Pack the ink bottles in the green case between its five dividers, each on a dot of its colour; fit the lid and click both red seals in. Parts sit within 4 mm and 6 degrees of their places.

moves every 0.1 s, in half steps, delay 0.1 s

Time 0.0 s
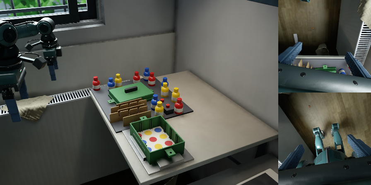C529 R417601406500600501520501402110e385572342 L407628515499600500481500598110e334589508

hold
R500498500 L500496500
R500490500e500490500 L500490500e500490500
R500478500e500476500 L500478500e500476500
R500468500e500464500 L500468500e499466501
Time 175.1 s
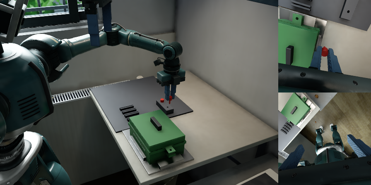C529 R479550409500600501486501401110e428522360 L535646483499600501590500543015e476585526

L494500391500502500500
L494504394
L494508397499502499500
L493514398e530504435
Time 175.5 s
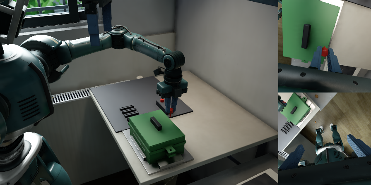C529 R479550409500600501487501401110e428522360 L533646459499600501591500541015e484586513

L493520401500502500500e527502429
L494530408500502500500e522510431
L495542420e518518435
L496548448e511526458
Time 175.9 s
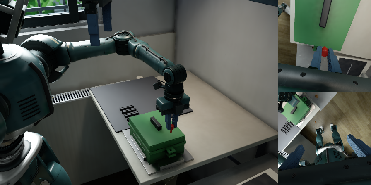C529 R479550409500600501486501401110e428522360 L531652438499600501592500540015e490588497

L499542475e505526480
L500524492e501512493
L499510499
hold
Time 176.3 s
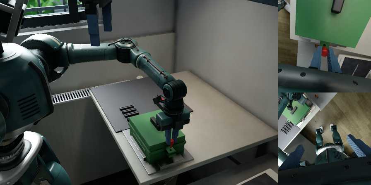C529 R479550409500600501486501401110e428521360 L531659433500600501592500540015e490591494

hold
L500500500
L500504500
L499508501
L499510501
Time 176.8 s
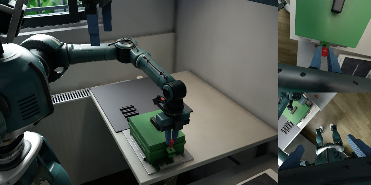C529 R479550409500600501486501401110e428521360 L531660433500600501592500540015e490592494

L499510501
L500512500
L500512500
L500510500
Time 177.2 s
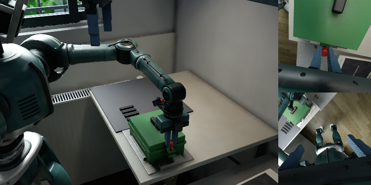C529 R479550409500600501486501401110e428521360 L531662433500600501592500540015e490593494

L500510500
L500512500
L500512500
L500510500
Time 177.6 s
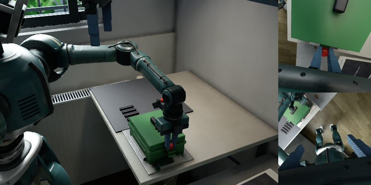C529 R479550409500600501486501401110e428521360 L531665433500600501592500540015e490594494

L500510500
L500510500
L500510500
L500512500
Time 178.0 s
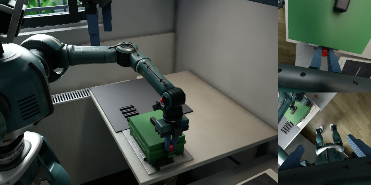C529 R479550409500600501486501401110e428521360 L531666433500600501592500540015e490595494

L500516500
L499520501
L499526501499500501500
L499530501
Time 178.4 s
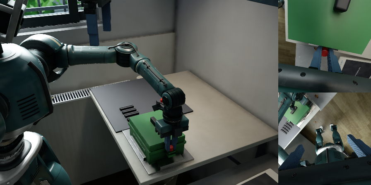C529 R479550409500600501487501401110e428521359 L531666433500600500592500540015e490595494

L500502500501500501500
hold
L500500500
hold
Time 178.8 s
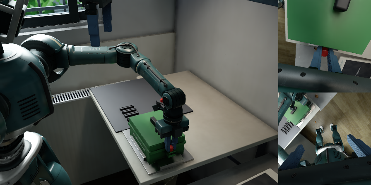C529 R480550409500600501486501401110e428521359 L531666433500600501592500540015e490596494

hold
hold
L499498501
hold
hold
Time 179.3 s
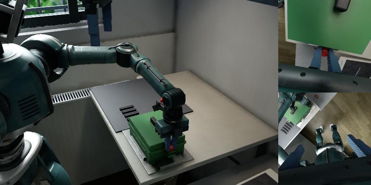C529 R480550409500600501486501401110e428521360 L531666433500600500592500540015e490595494

hold
L499498501500500500516
hold
hold
hold
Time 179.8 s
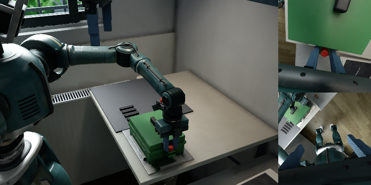C529 R479550409500600501487501401110e428521360 L531666433500600500592500540031e490595494

L500488500
L501468501
L501450517
L499440543
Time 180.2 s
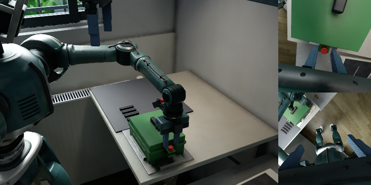C529 R479550409500600501486501401110e428521360 L531660434500600501592500540031e490592496

L500444571
L501458588e478472569
Re500500500 L500472595499498501500
L500482598
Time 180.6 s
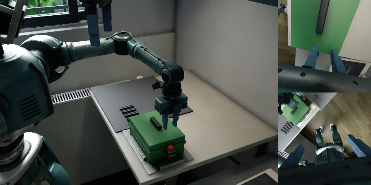C529 R479550409500600501487501401110e428522360 L531650452500600500591500541031e485587511

L500488600
L500494603
L500496603501498501500
L501498606
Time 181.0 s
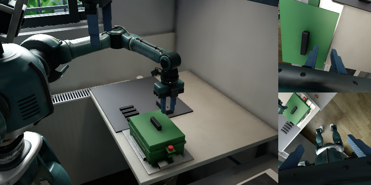C529 R479550409500600501486501401110e428521359 L531648475499600500591501542031e477587526

L500500603
L500502603e461502546
L500504603500498500500e459498541
L502508602
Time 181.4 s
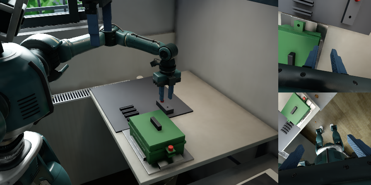C529 R479551409500600501486501401110e428521359 L531649501499600500591501543031e468587537

L500512600
L500516598
L500526592
L501534588500498500500
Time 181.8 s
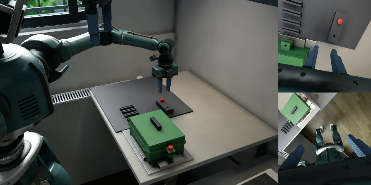C529 R479550409500600501487501401110e428521360 L531652519499600500591501542031e461590543

L501546579
L500560565e492514506
L501562544e500512500
L501554523
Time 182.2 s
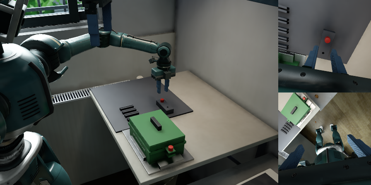C529 R479550409500600501486501401110e428521359 L531666534499600499590501543031e459593544

L500536508
L501514501
hold
hold
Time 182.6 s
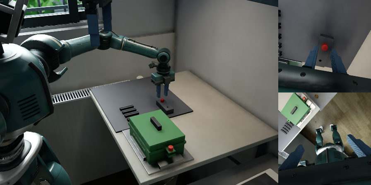C529 R479550409500600501486501401110e428521360 L531669535499600500590501543031e460595544

hold
L500514500501498499500
L500530500
L500536500
L500530500
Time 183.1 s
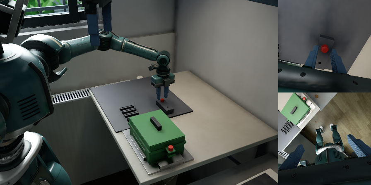C529 R479550409500600501486501401110e428521360 L531674535499600500590500544031e460597543

L500516500
L500506500
hold
L500500500501500501468
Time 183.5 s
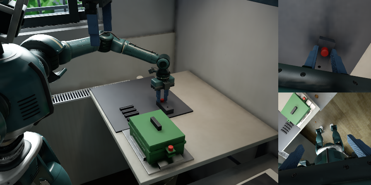C529 R479550409500600501486501401110e428521360 L531676535499600500590500544031e461598543

hold
L500498500500500500500
hold
L500500500
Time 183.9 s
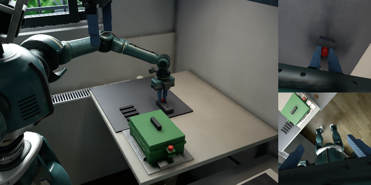C529 R479550409500600501486501401110e428521360 L531676535499600501590501544017e461598543

hold
L500496500
L500478500
L499456499
L492434488
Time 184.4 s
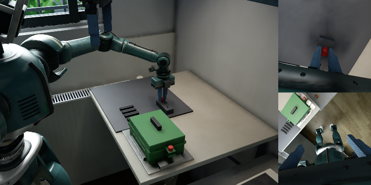C529 R479550409500600501486501401110e428521360 L531671534499600501590500544017e460596543

L485422472
L471432449500502500500e477476517
L460452428e479480511
L454472414499504501500e483486509
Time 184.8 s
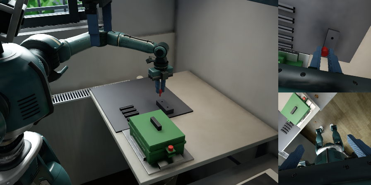C529 R479550409500600501487501401110e428521359 L526657524500600501590500543017e455591547

L449488407
L449496407499502501500
L449502407500502500500
L451506409499504501500
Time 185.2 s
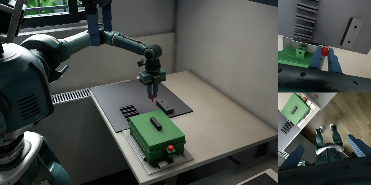C529 R479550409500600501486501401110e428521359 L513655501500600501591500541017e454591547

L455508416
L465514438
L477518460500502500500
L488514481
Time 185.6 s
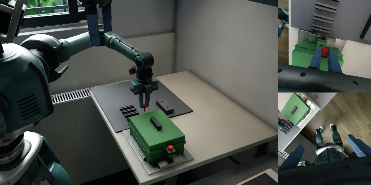C529 R479550409500600501486501401110e428521359 L506658489500600501592500539017e458592545

hold
hold
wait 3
L500504500e500496500
L500510500499500499500e499494499
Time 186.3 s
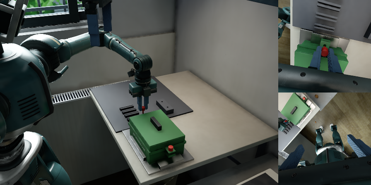C529 R479550409500600501487501401110e428521359 L506659489499600501592500539017e458592545

L503512500
L501510501
L500510500
L500510500
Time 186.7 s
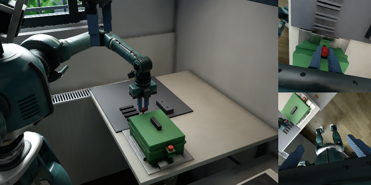C529 R479550409500600501486501401110e428521359 L506661489500600500592500539017e458592545

L500510500
L500512500
L500512500
L500510500
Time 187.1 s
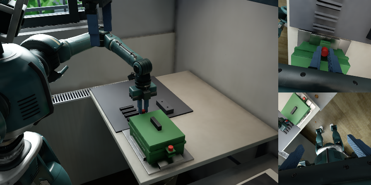C529 R479550409500600501486501401110e428521359 L506664489500600500592500539017e458592545

L500510500
L500512500
L500512500
L500510500
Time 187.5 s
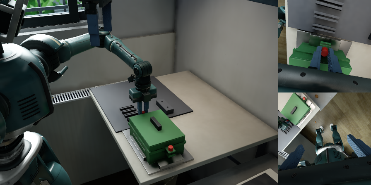C529 R479550409500600501486501401110e428521359 L506666489500600500592500539017e459593545

L500514500
L500518500
L500522500
L501502501
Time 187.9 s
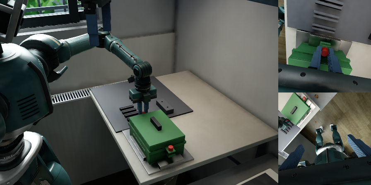C529 R479550409500600501487501401110e428521359 L506666489501600500592499539017e459593544

hold
L500502500
hold
hold
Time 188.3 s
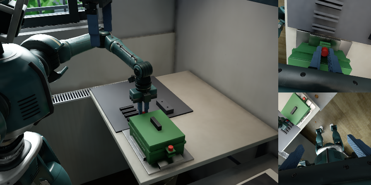C529 R479550409500600501486501401110e428521359 L506666489500600500592500539017e459593544

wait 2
L499506499
L499510499
L499514499
L499520499
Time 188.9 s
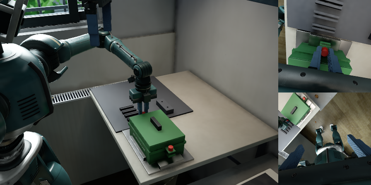C529 R479550409500600501487501401110e428521359 L506666489501600500592499539017e459593544

L500524497
L500528497
L498532496
L500536494
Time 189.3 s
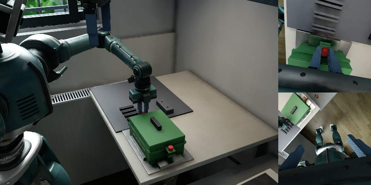C529 R479550409501600501487501401110e428521359 L506666489501600501592499540017e459593544

L500540494497500503500
L503504500499500501500
hold
L501504499
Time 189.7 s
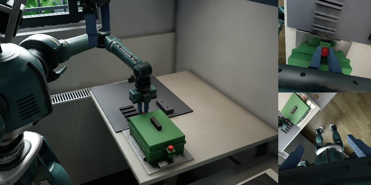C529 R479551409500600501486501401110e428521359 L506666489500600501592500539017e459594544

hold
hold
hold
L499500499499500501500
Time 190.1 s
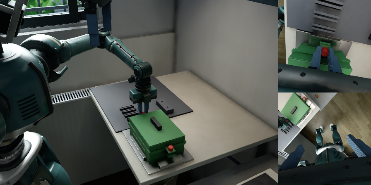C529 R479550409500600501486501401110e428521359 L507666489500600501592500539017e459594544

L499498499
L499496499
hold
hold
L500500500500500500500
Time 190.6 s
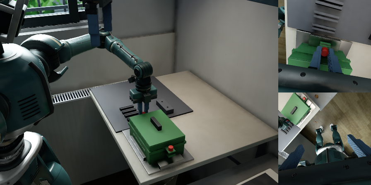C529 R479550409500600501486501401110e428521360 L506666489499600501592500540017e459594544

hold
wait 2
L500500500500500500512
hold
hold
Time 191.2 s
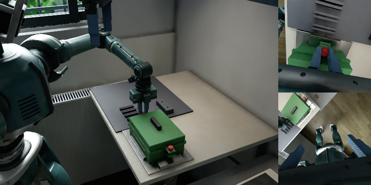C529 R479550409500600501486501401110e428521360 L506666489500600501592500540028e459594544

hold
L500492500
L499476501
L497456500499500501500
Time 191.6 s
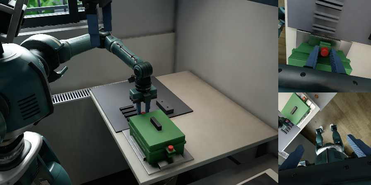C529 R479550409500600501486501401110e428521359 L506664489500600501592500540029e458593545

L499434499
L497420494500500500516
L491414483
L482420470
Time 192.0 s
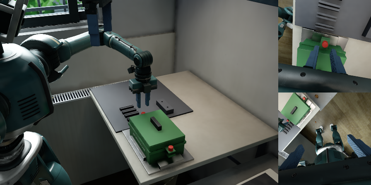C529 R479550409500600501486501401110e428521359 L506650488499600500592501540036e457589545

L475432456
L474448452499500501500e519472482
L478464461e515478487
L485480475
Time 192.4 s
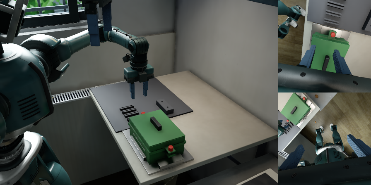C529 R479550409500600501487501401110e428521360 L500635478499600500592501540045e461584542

hold
hold
hold
L500500500
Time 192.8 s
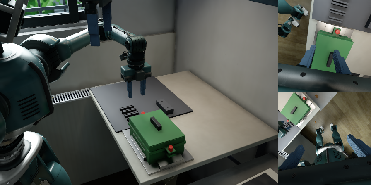C529 R479550409500600501486501401110e428521359 L499634477499600500592501540045e462584542

hold
hold
hold
hold
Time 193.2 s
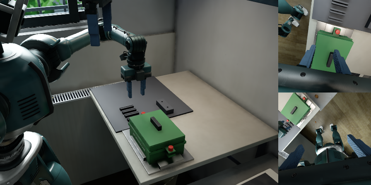C529 R479550409500600501486501401110e428521359 L499634477499600500592501540045e462584542

hold
hold
hold
hold
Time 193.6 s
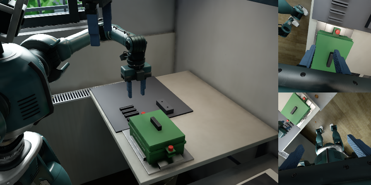C529 R479550409500600501486501401110e428521359 L499634477499600500592501540045e462584542

done
